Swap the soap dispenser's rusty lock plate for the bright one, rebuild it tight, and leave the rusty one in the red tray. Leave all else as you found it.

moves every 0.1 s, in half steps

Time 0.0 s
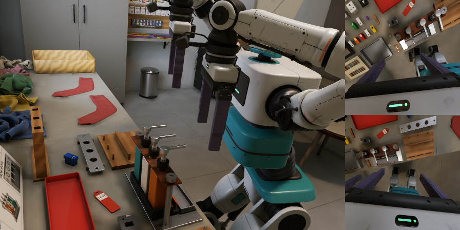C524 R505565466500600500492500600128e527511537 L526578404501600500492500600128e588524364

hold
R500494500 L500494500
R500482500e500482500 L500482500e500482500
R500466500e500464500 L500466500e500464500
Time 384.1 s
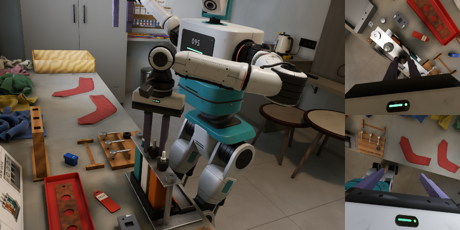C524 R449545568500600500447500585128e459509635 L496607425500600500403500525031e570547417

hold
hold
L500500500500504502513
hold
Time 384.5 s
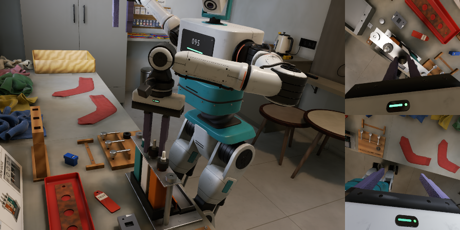C524 R449545568500600500447500585128e459509635 L496607425500600500404500527031e570547417

hold
hold
hold
hold
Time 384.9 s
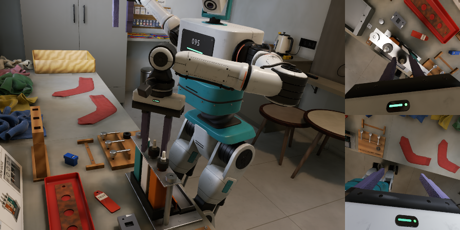C524 R449545568500600500447500585128e459509635 L496607426500600500404500528044e570547417

L500488500500502500500
L500464500500506500500
L499438504500512500500
L499422508500520500500
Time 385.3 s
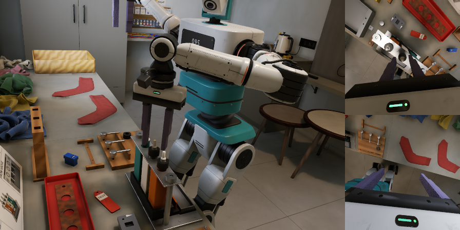C524 R449545568500600500447500585128e459509635 L496599426499600500406499533044e570544417

L487430535500526500500
L469460579500528498500e452474510
L459484611498528498500
L455496623500528500500
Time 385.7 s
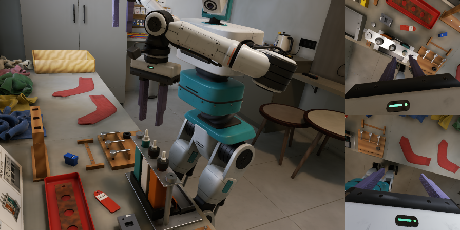C524 R449546568500600500447500585128e459509635 L490589441500600500415500552044e560539420

L455506623502526500500
L455522621502526500500
L458542615500526500500
L461562608500526500500
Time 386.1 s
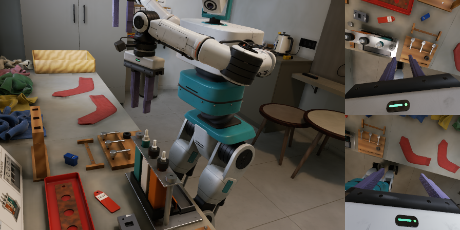C524 R449545568500600500447500585128e459509635 L480593468500600499427501568044e541540427

L462576600502526500500e430528539
L463580596502526502500e436530542
L463582596502526502500
L465584596502526500500
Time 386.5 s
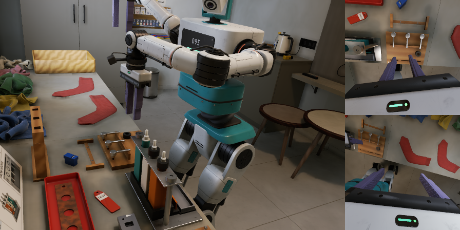C524 R449546568500600500447500585128e459509635 L473611490500600500443500582044e525547437

L466584590502524502500
L469584581500522502500
L478576558500516502500
L488564529
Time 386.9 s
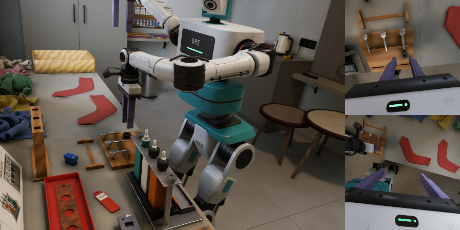C524 R449546568500600500447500585128e459509635 L467629508500600499457501590044e514556451

L495542507502502502500
L498518500
hold
hold
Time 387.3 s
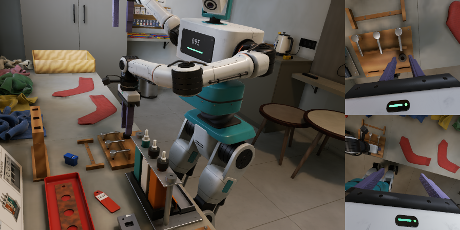C524 R449545568500600500447500585128e459509635 L466635509500600500458500591044e514559452

L502512500
L506526501
L504532501500500498500
L502530500
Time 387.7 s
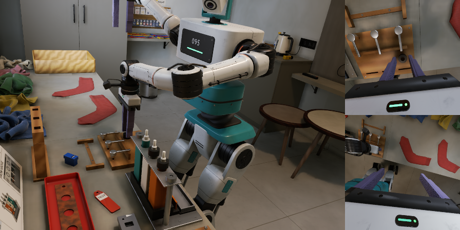C524 R449545568500600500447500585128e459509635 L467639509500600500457500591044e514562452

L500518502
hold
hold
hold
L500500498500500500460
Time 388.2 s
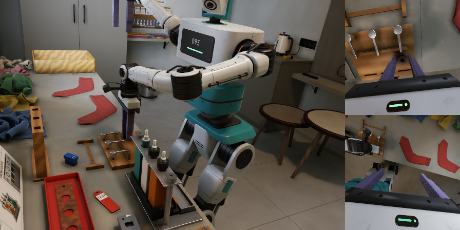C524 R449545568500600500447500585128e459509635 L467642509500600500458500591044e514563452

L500500498500500500460
L500500500500500500460
hold
L500500500500500500466
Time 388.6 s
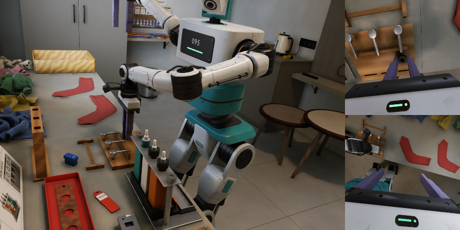C524 R449545568500600500447500585128e459509635 L467642509500600500458500591031e514563452

L500500500
L500488500
L500464500
L503444490500480500500
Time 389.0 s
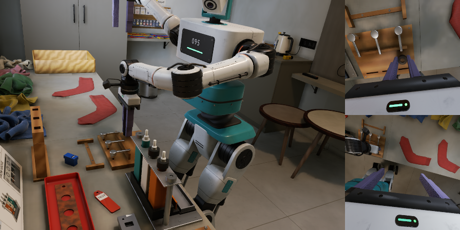C524 R449546568500600500447500585128e459509635 L467636509500600500456500590031e514561452

L510432473500444500500
L514432457500418500500
L517442450500404498500
L517448448500396498500
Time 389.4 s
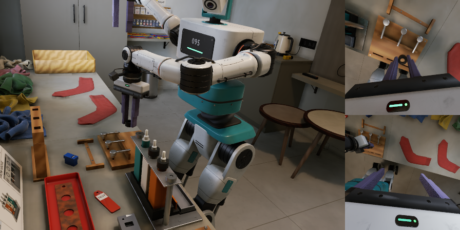C524 R449545568500600500447500585128e459509635 L470623499500600500411500545031e519554444

L519450448500396500500
L519452448500396500500
L517452448502394498500
L517450448502394498500
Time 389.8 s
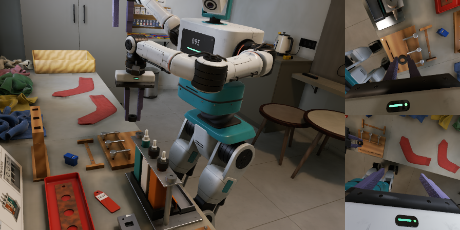C524 R449545568500600500447500585128e459509635 L474611488500600501406500466031e527550436

L517452448500396498500
L517452448498396500500
L517452448500396500500e537466477
L517450448500396500500e537464479
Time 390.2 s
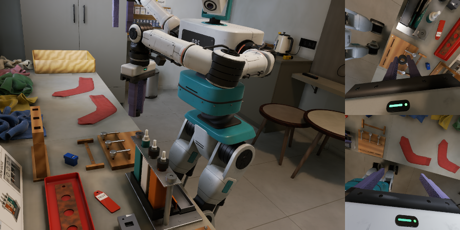C524 R449546568500600500447500585128e459510635 L477600476499600500459500409031e535543430

L517452448500394498500
L517456446500394498500
L520464444500396500500
L520472440500396500500
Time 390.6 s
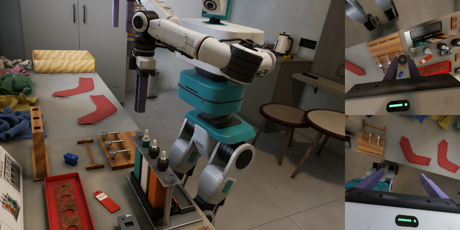C524 R449546568500600500447500585128e459509635 L481591464500600500538500408031e544538426

L520480438500396500500
L521488434500396500500
L523494432500396498500
L523500434500396498500
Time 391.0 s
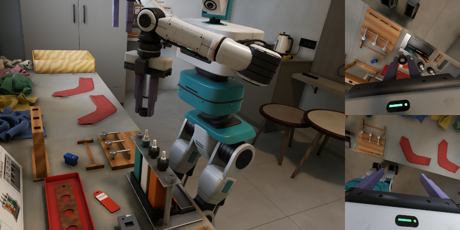C524 R449545568500600500447500585128e459509635 L486589449500600501593500463031e553537422

L520504440500396500500e540496489
L515514452500394500500e531498492
L510524469500394500500e519506494
L504534482498396500500e513508496
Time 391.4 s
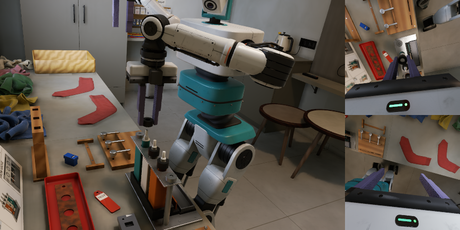C524 R449545568500600500447500585128e459509635 L489593440500600500591500542031e560537420

L501540494500396500500e506510497
L500542500502416500500e506512497
L500538500500452500500
L500526500500480500500
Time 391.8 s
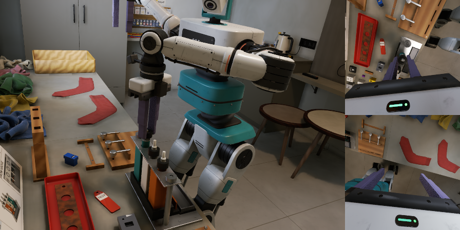C524 R449545568500600500447500585128e459509635 L489601439500600500558500582031e561540419

hold
L500502500
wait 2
L498502500
L498504502
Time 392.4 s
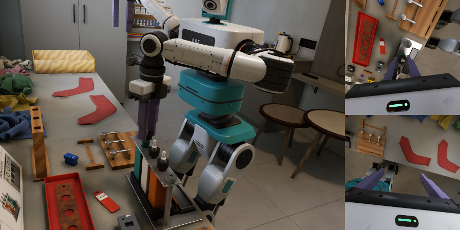C524 R449545568500600500447500585128e459509635 L489602439500600500557500582031e562540419

L500506502
L500504500500508500500
L500504498500548500500
L500502500498592500500
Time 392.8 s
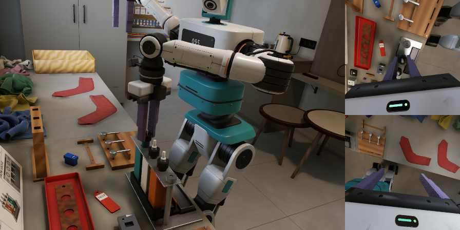C524 R449545568500600500447500585128e459509635 L489603439500600500569500572031e561541419

L500502500498612500500
L500502502500616500500
L500502500500616500500
L500502498498616500500e500500500
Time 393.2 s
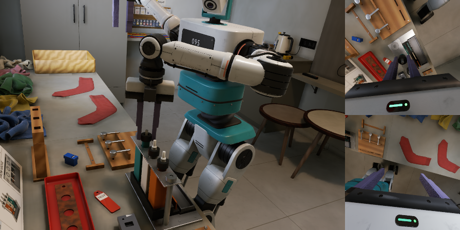C524 R449545568500600500447500585128e459509635 L489604440500600500600500493031e561543419

L500504500498616500500
L500502502500616500500
L500502500500616500500
L500502498500616500500
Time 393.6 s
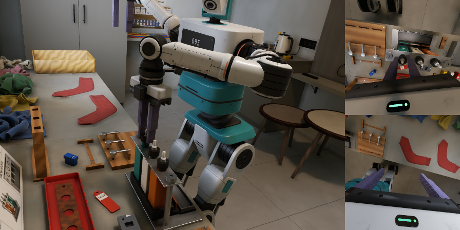C524 R449545568500600500447500585128e459509635 L489604440500600500566500425031e561544419

L500502500500616500500e500500500
L500500502500616500500
L500500502500616500500
L500500500500616500500
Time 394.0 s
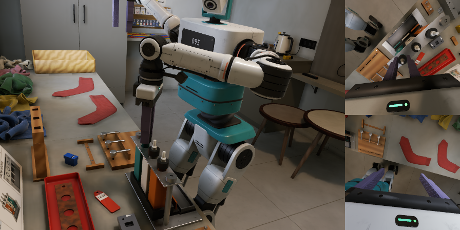C524 R449546568500600500447500585128e459509635 L489605439500600500472500404031e561544419

L500500500500616500500
L500500500500616500500e502498500
L500500500500616500500
L500500500500616500500
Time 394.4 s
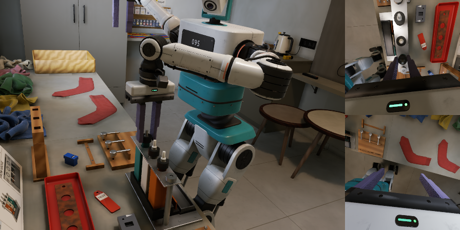C524 R449546568500600500447500585128e459510635 L489605439500600500408500461031e561545419

L500500500500616500500
L500500500500616500500
L500500500498616500500e500498500
L500500500498616500500
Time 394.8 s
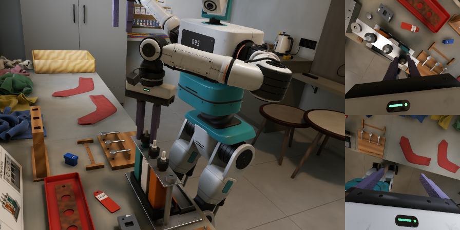C524 R449545568500600500447500585128e459509635 L489605439500600500412500547031e561545419

L500500500498616500500
L500500500498616500500
L500500500498618500500
L500500500498608500500
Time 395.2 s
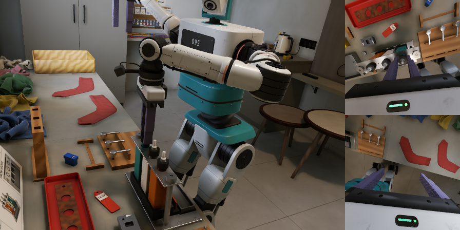C524 R449546568500600500447500585128e459509635 L489605439500600500481500598031e561546419

L500500500500566500500
L500500500500524500500
hold
hold
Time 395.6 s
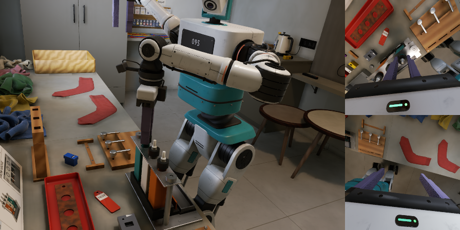C524 R449545568500600500447500585128e459509635 L489605439500600500511500599031e561547419

L500500500500500500510
hold
hold
hold
L500500500500490502500e502490500
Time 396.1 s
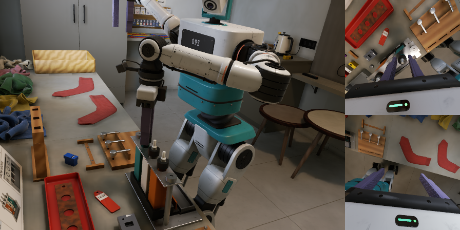C524 R449545568500600500447500585128e459509635 L489605440500600500511499599041e561547419

L500500500500450502500
L500500500500408500500
L500500500500388500500
L500500500500384500500
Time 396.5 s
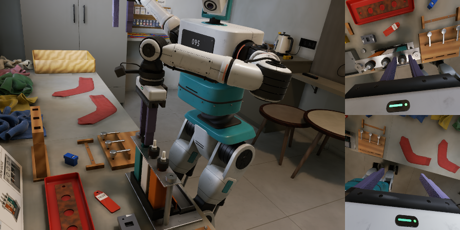C524 R449545568500600500447500585128e459510635 L489605439500600500454500589041e561546419

L500500500502386500500
L500500500502386500500
L500500500502384500500e500494500
L500500500500384500500
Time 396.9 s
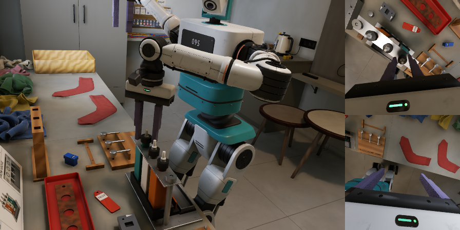C524 R449545568500600500447500585128e459509635 L489605440500600500402500520041e561545419

L500500500500384500500
L500500500500384500500
L500500500500386500500e502492500
L500500500502386502500
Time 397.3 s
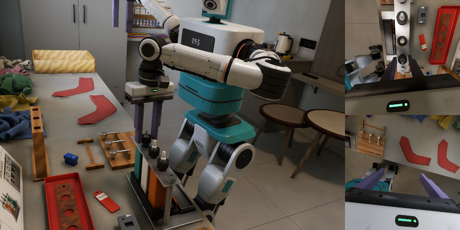C524 R449546568500600500447500585128e459509635 L489605440501600500422500437041e561544419

L500498500502384502500
L500498500500384500500
L500500500500384500500
L500502500502386500500
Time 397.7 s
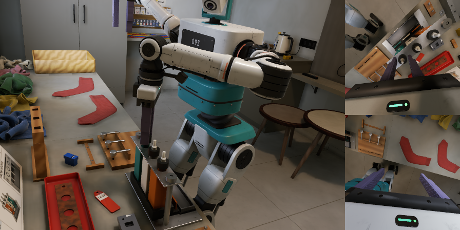C524 R449545568500600500447500585128e459509635 L489605439500600500489500401041e561544419

L500500500502386500500e502492500
L500500500500384500500
L500500500500384500500
L500500500500384500500
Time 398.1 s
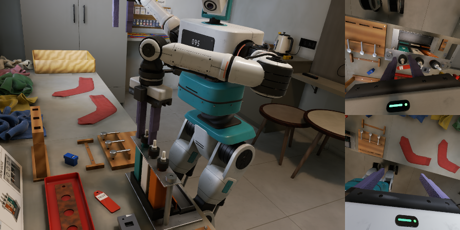C524 R449546568500600500447500585128e459510635 L489605439500600500570500428041e561543419

L500500500500384500500
L500500500500386500500
L500500500500386500500e502490500
L500500500500384500500
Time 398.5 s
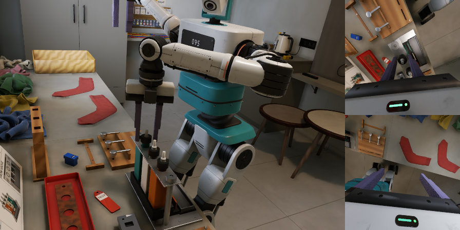C524 R449545568500600500447500585128e459509635 L489605439500600500598500519041e561542419

L500500500502384500500
L500500500502394500500
L500500500500434500500
hold
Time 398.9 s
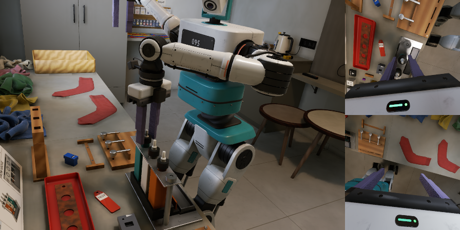C524 R449545568500600500447500585128e459510635 L489605439500600500560500580041e561542419

L500500500500496500500
L500500500500500500500
L500500500500500500460
hold
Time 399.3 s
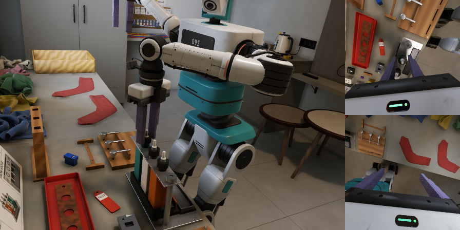C524 R449545568500600500447500585128e459510635 L489605439500600500559500581040e561542419

hold
hold
L500500500500510500500
L500500500500550500500
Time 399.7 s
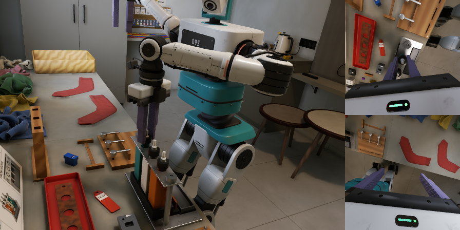C524 R449545568500600500447500585128e459510635 L489605439500600500566500576030e561542419

L500500500500592500500
L500500500500612500500
L500500500498616500500e500498500
L500500500498616500500
